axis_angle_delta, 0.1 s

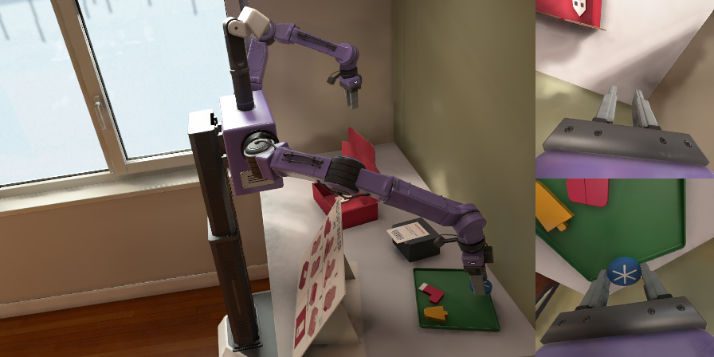R 597 -594 871, 20 -13 -97, 54 84 0, 56. L 490 251 1118, 7 2 -100, -19 98 1, 30. Base. Camera 10 -1496 1825, 5 87 -49, 98 -13 -13

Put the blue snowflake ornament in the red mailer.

right position: -0.8 1.8 1.6; rotation: -0.16 -0.98 -0.15 0.1; gripper: 4.6
left position: 0.0 0.0 0.0
base: 0.0 0.0 0.0
